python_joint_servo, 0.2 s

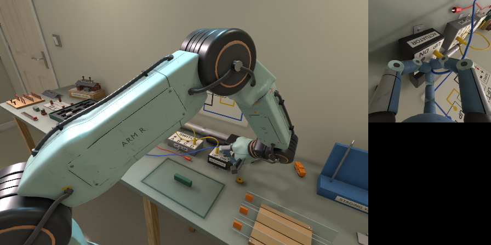R joints 31 47 89 64 66 -136, 549 -116 920, 35 71 -62, 31 53 79, 0, tips 0 -5 132, 10 3 135, -8 5 133. Torso joints 284. Base. Camera -55 -287 1391, 74 45 -49, 53 -85 2
arm.servo_j([0.540, 0.819, 1.546, 1.126, 1.153, -2.373])
arm.gripper.move(0.000)
arm.move_thumb(0.000, -0.005, 0.132)
arm.move_index(0.010, 0.003, 0.135)
arm.move_middle(-0.008, 0.005, 0.133)
torso.move(0.284)
base.move(0.000, 0.000, 0.000)

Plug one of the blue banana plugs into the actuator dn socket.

arm.servo_j([0.537, 0.833, 1.538, 1.126, 1.147, -2.374])
arm.move_thumb(0.000, 0.004, 0.124)
arm.move_index(-0.009, -0.005, 0.120)
arm.move_middle(0.008, -0.004, 0.121)
